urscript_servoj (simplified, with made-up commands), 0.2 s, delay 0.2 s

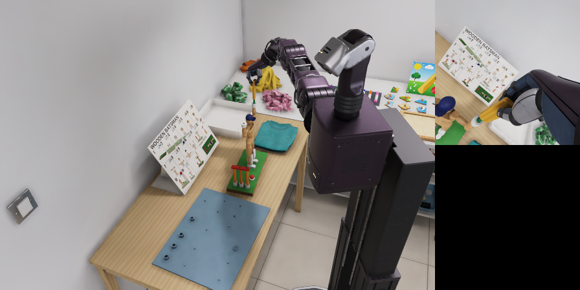R joints 1 95 -92 28 44 63 96, 172 -740 441, 7 9 -99, 92 -40 3, 4, tips 13 31 104, 19 48 105, 5 47 105, -9 36 47, -18 35 43. Torso joints 922. Base. Camera 392 758 1335, -1 -77 -63, -99 8 -8
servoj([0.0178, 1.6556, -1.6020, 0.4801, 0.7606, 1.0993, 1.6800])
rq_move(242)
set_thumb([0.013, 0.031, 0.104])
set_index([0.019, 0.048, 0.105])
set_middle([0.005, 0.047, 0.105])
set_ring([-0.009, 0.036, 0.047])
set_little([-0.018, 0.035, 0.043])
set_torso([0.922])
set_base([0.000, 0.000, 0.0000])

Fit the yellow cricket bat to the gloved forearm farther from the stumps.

servoj([0.0179, 1.6544, -1.6030, 0.4823, 0.7627, 1.0970, 1.6769])
rq_move(211)
set_thumb([0.012, 0.025, 0.104])
set_index([0.019, 0.054, 0.105])
set_middle([0.005, 0.053, 0.105])
